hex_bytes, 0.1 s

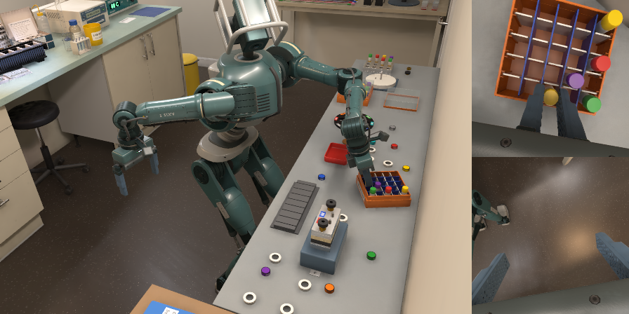R -311 723 999, 0 100 0, -59 0 -80, 110. L 387 854 1131, 32 95 0, 0 0 -100, 17. Base. Camera 915, -3 55 84, 100 5 0

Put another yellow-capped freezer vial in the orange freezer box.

800800800800800800000800800800800800800C12800800800
